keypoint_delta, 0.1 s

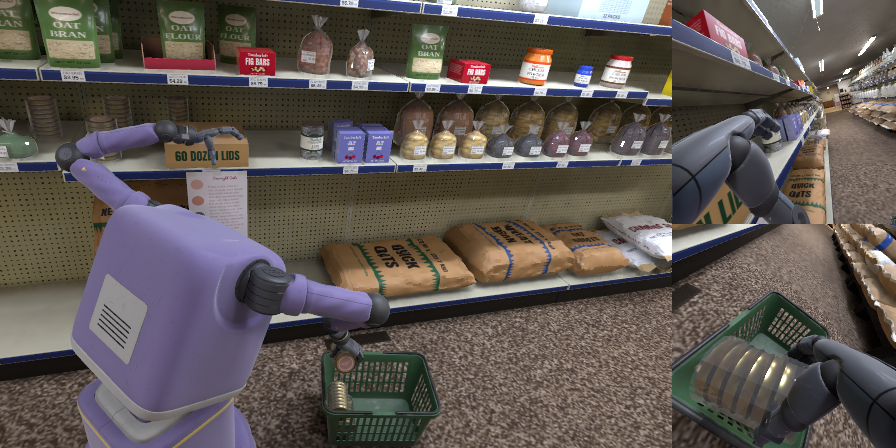R 135 1175 1169, -23 97 9, 97 23 2, 81, tips 17 -4 106, 26 92 106, 7 92 106. L -321 502 1405, 71 71 -1, -54 53 -65, 83, tips 17 24 96, 26 -105 98, 7 -105 98. Camera 1539, 4 47 88, 100 -9 0

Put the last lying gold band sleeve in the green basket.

R513541472533513508507493497t500538500i500469500m500480502 L499500499t500500500i500500499m500500500
